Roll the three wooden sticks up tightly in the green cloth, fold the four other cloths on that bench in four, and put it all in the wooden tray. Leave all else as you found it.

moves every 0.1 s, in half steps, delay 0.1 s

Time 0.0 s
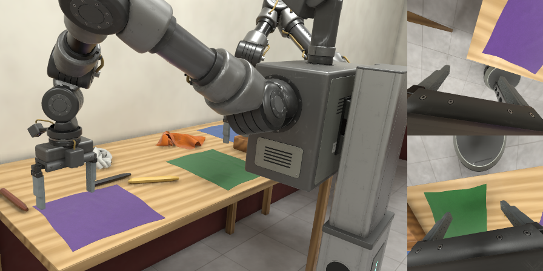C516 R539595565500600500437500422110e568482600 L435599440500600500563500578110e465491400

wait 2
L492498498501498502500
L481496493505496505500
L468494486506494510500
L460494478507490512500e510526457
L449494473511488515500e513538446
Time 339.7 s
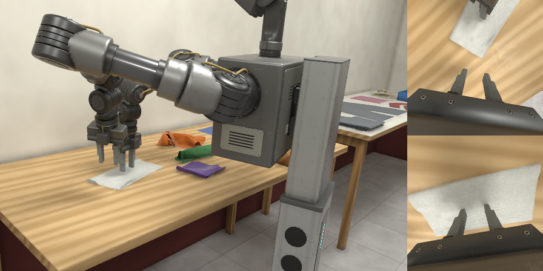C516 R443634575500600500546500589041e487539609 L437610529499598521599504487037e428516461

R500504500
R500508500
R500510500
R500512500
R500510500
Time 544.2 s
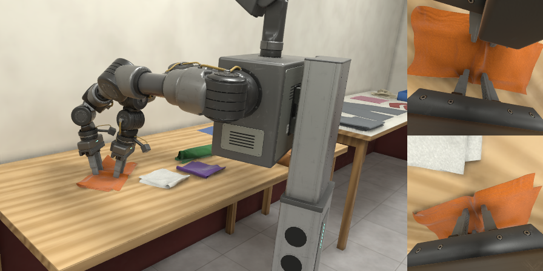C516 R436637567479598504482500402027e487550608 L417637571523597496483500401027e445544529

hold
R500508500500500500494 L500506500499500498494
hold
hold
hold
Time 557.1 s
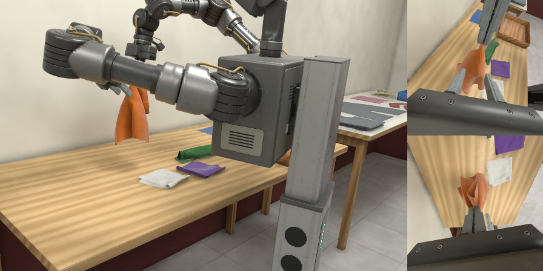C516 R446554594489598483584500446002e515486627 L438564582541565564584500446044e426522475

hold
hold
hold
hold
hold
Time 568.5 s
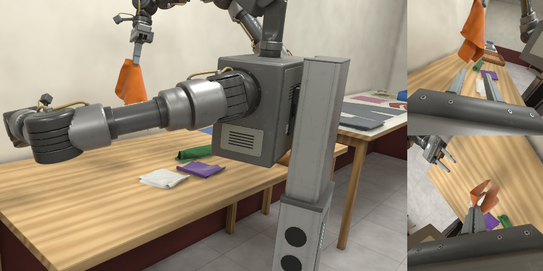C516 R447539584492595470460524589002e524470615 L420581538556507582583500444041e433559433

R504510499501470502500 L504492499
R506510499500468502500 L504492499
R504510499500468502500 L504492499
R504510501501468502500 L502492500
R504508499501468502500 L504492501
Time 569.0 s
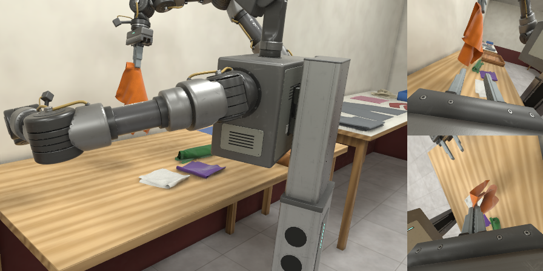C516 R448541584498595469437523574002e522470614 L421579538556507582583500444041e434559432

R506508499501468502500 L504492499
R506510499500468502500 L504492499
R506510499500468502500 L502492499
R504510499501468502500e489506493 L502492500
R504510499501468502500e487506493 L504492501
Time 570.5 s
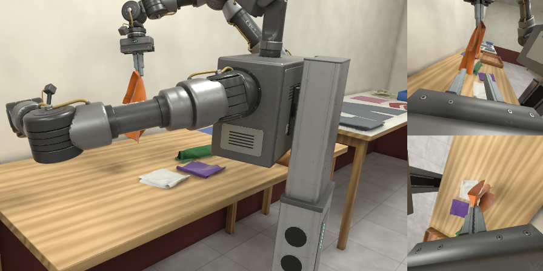C516 R451548583515596477402517510002e517472604 L423574538556507582583500444041e434558430

hold
hold
hold
hold
hold
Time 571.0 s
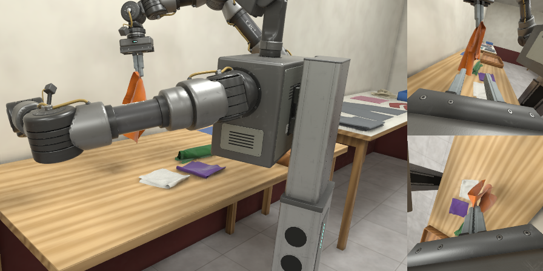C516 R451548583515596477402517507002e516472604 L423574538556507582583500444041e434558430

hold
hold
hold
hold
hold
hold
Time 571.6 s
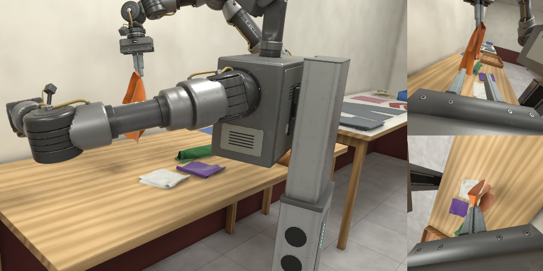C516 R451548583515596477402517507002e516472604 L423574538556507582583500444041e434558430

hold
hold
hold
L503498505500502500497
L505498512500504500500
L512498526500506500500
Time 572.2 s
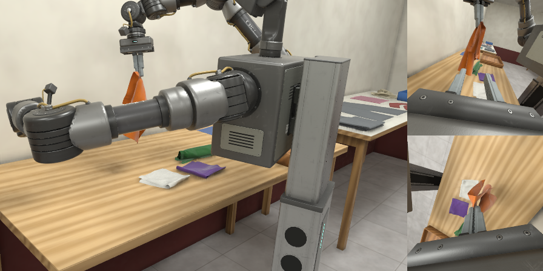C516 R451548583515596477402517507002e516472604 L424574539557507582582500442038e434558431

R501500502 L518498537500508500500
L521496548500512500500
L524494555500514500497
L527494556500514500500
L532496553500512500500
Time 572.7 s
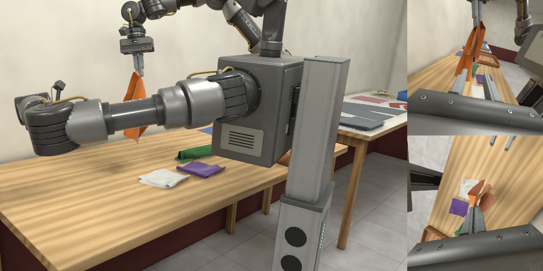C516 R451548583515596477402517507002e516472604 L428573549564507576576500435035e430558440

L534500547500510500500
L536500540500508500500
L531500532500506500500
L527500525500504500500
L519500517500504500500
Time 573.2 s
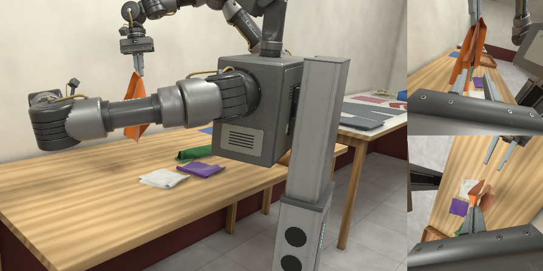C516 R451548583515596477402517507002e516472604 L436573560570507571571500430035e427559451

L510500509
hold
L502500500
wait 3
L503500503
L507500506500500500497
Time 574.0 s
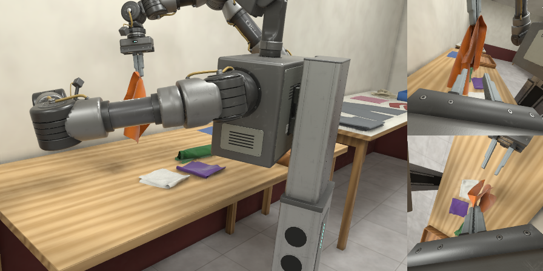C516 R451548583515596477402517507002e516472604 L438573562571507570570500429035e427559453

L512500511
L515500514
L520500519
L523500522
L523500522
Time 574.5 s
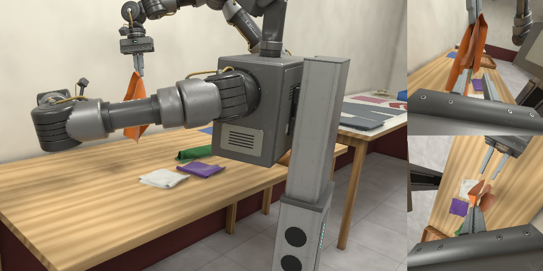C516 R451548583515596477402517507002e516472604 L442573565571507570570500429032e427560455

L520500517
L517500514500500500497
L514500512
L510500509
L507500506
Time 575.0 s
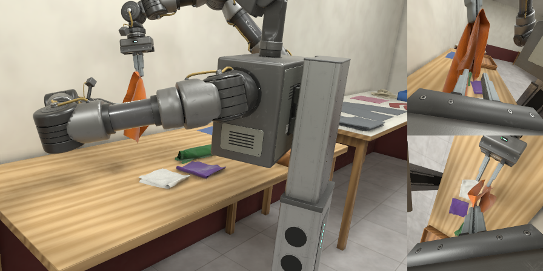C516 R451548583515596477402517507002e516472604 L446573569571507570570500429029e427562457

hold
hold
L500498500500500500491
hold
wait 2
L500500500500500500490
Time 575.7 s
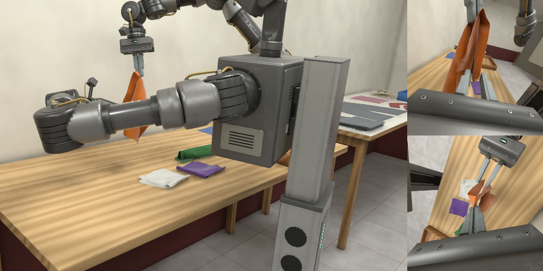C516 R451548583515596477402517507002e516472604 L447573570571507570570500429020e427563458

hold
L500500500500500500495
L500500500500500500495
hold
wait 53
R500500500498500501500 L500496498497500503500
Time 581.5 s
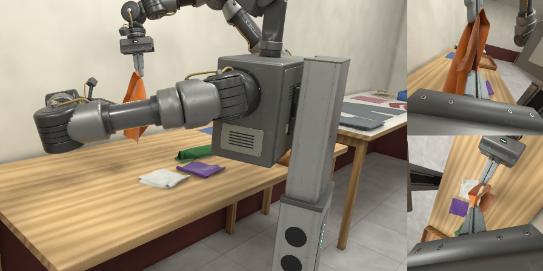C516 R451548583515596477402517507002e516472604 L447573570571507570570500429002e427563458

R500500500497502503500 L499494498495498505500
R500500500493504504500 L496488493492496508500
R502500500490506506500e507508539 L492484490487496511500
R501502502488508507500 L489476487484494517500e494440482
R501504502486508507500 L489474487481494518500
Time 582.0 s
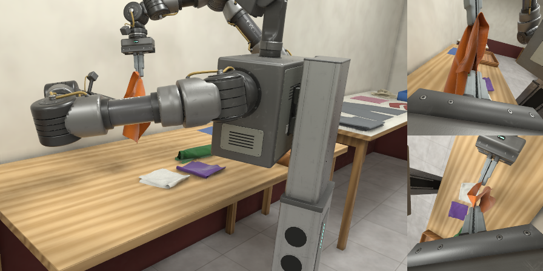C516 R451549583510595470401514510002e518473611 L445570568568519571572499431002e426555455

R500504502486508507500 L487472485479494518500
R500504500485508509500 L487474485479494518500
R500502502485510509500 L485472484479492520500
R500502500484510508500 L487472485479492520500
R500504502484508508500 L489472485479494518500
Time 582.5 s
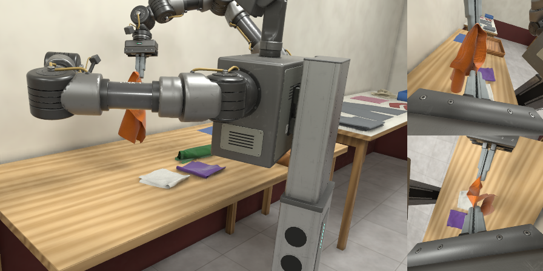C516 R451549584502591459402509516002e521475621 L442564564560539570576499435002e425542453

R500504500485508509500 L491472487479494518500
R500502500485508509500 L492472490477494517500
R500502500485508509500 L494472492477494517500
R500502500484508508500 L495474497477496517500
R498502500484508508500 L496474499477496517500
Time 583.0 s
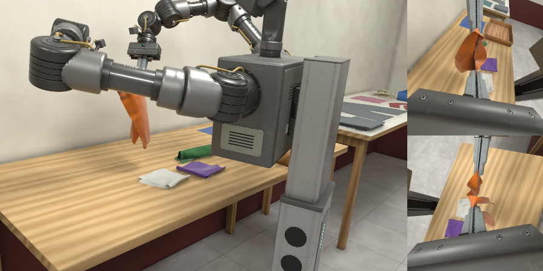C516 R451550584492585448403504522002e525480633 L440557561549560564580499440002e426526455

R498504500484508508500 L496472501478496515500
R499504498484508506500 L498472501478494515500
R497504497484508506500 L500472500476494515500
R497502495484506508500 L500472502476496515500
R497502497484506508500 L499472504476496515500
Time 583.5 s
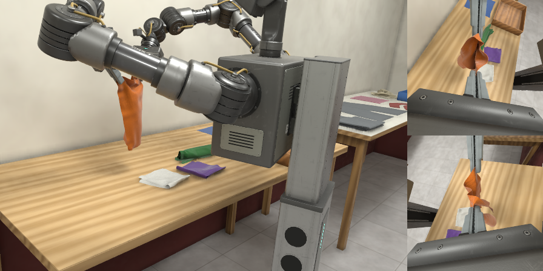C516 R450551583482575436404501529002e529488645 L439549561536579550583498444002e430507466

R497504497484508508500 L499474504475496517500
R497504497484508508500 L499474504477496517500e536428548
R497504495484506506500 L500472502478496515500e544424548
R498502493484506506500 L500472502476494515500e552422550
R495502495484506508500 L500472502476494515500e559424554
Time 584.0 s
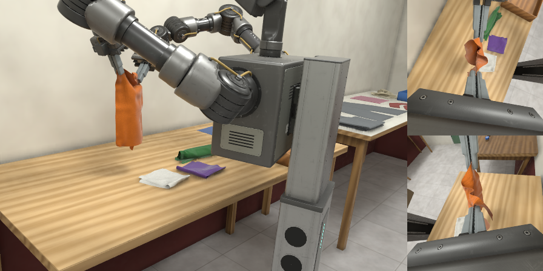C516 R449552582475565428406500534002e531494652 L439543562524590535585498447002e437492475

R497502495482506508500 L499472504476496515500e567426555
R497504497482506508500 L499474504476496515500e570432558
R497504495484506506500 L499474504477496517500e574438561
R495504495484506506500 L500474502477496517500e577446562
R495502495484506506500 L500474500478496515500e579454563
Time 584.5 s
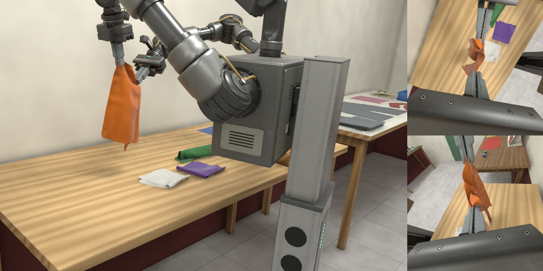C516 R448553581467552421408500539002e533502658 L438537563511598516587499451002e454475490

R497502497486506507500 L500476502480496514500e573466563
R497500497488504505500 L500480502483496510500
R499502498491504504500 L500484502488496507500
R497502495493502502500 L498490500490498506500
R499502496496502501534 L498494500
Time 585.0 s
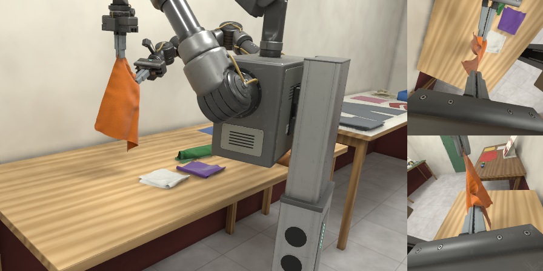C516 R448554580461542418409500543002e534509662 L438531564501600502589500454002e470467504

L500498500498500501500
L500498498
hold
hold
L500500500
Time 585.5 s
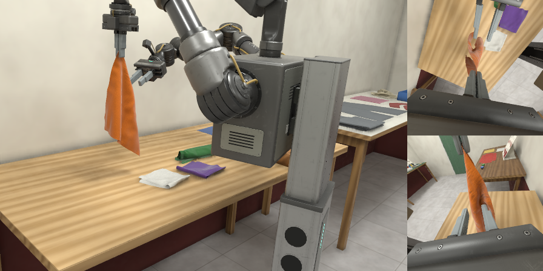C516 R447554580461541417410500543036e534511663 L438531563500600500589500454002e472467506

hold
R500500500
hold
R503500505500500502500
R507500512497500503500
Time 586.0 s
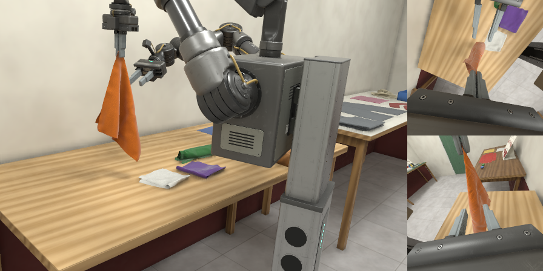C516 R448554580461541417410500543036e534511663 L438531563500600500589500454002e472467507

R514502528493500504500
R519502540488500505503
R525502549486500505500
R527504556484500506504e546532530
R527512556484500506500e546540530
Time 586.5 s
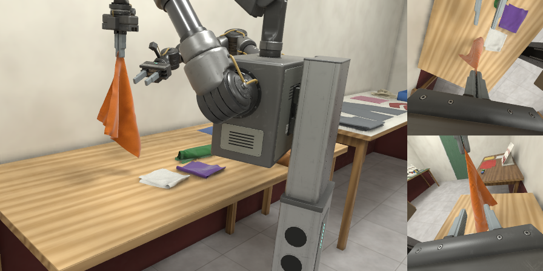C516 R452554589459532415410500543040e541516668 L438531564500600500589500454002e472467507

R525524551485500509500e539546526
R519538542488498507500
R515552532488498505500
R512558528489500503500
R511560523491500504500
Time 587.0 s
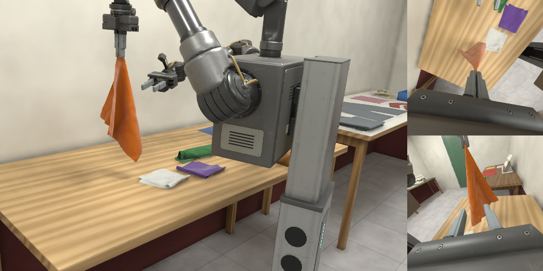C516 R457563600458520411410500543040e549527674 L438531564500600500589500454002e472467507

R509560523491500504500
R509560523491500504500
R509558521491500504500
R508552518493500504500
R506542516493500504500
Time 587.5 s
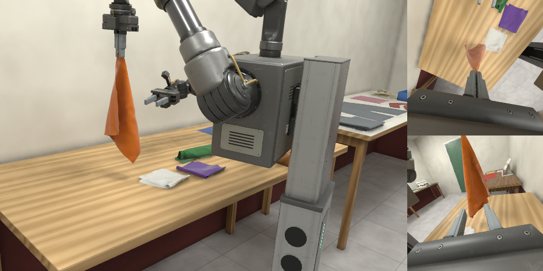C516 R459578606458511410410500543040e551540676 L438531564500600500589500454002e472467507

R505532512
R504522509498500501500
R503512505498500501500
R501506502
R500502500
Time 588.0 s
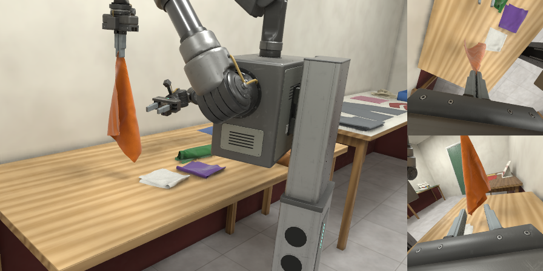C516 R460584608457507410410500543040e551547676 L438531563500600500589500454002e472467507

hold
hold
hold
hold
hold
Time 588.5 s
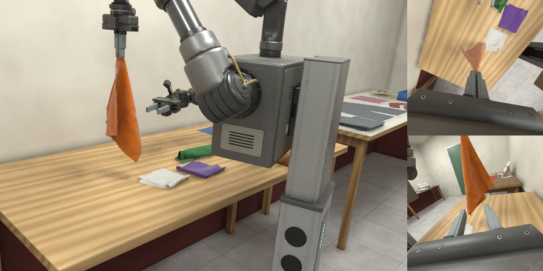C516 R460584608457507410410500543040e551548676 L438531563500600500589500454002e472467507

hold
hold
hold
hold
hold
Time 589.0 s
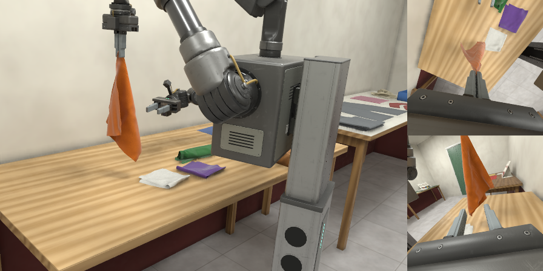C516 R460584608457507410410500543040e551548676 L438531563500600500589500454002e472467507

hold
hold
hold
hold
hold
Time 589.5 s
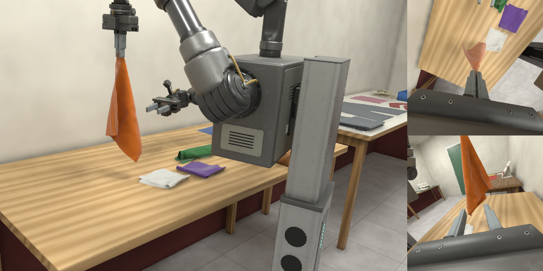C516 R460584608457507410410500543040e551548676 L438531563500600500589500454002e472467507

hold
hold
hold
hold
hold
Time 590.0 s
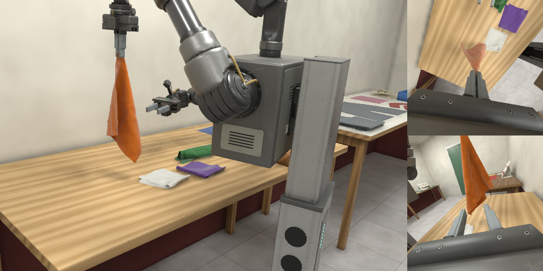C516 R460584608457507410410500543040e551548676 L438531563500600500589500454002e472467507

hold
hold
hold
hold
hold
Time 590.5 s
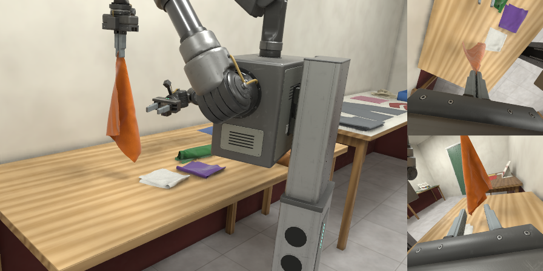C516 R460584608457507410410500543040e551548676 L438531563500600500589500454002e472467507

hold
hold
hold
hold
hold
hold
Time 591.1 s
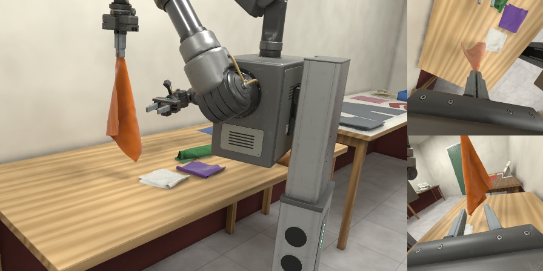C516 R460584608457507410410500543040e551548676 L438531563500600500589500454002e473467507

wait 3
R496500499 L500500498500502500500
R490498498 L500500498500506500500
R483498494500498500500 L502500499500510500500
R475496492 L502500499500516500500
R467496490498496500500 L505500497500520500500
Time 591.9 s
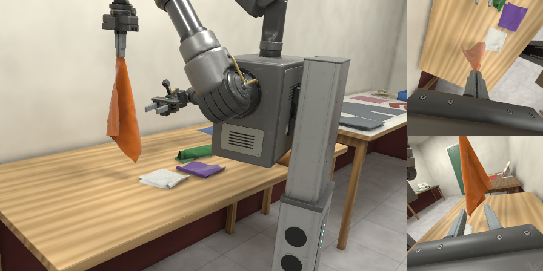C516 R458584608458507410409500542040e549548675 L438531563500600500587500451002e473467506

R462494489498496500500 L505498497500522500500
R460496486498496501500 L505498497500524500500
R463496485500496502497 L505500497500524500500
R468498480500496502500 L505500495500524500500
R472498473500496500500 L505500497500524500500
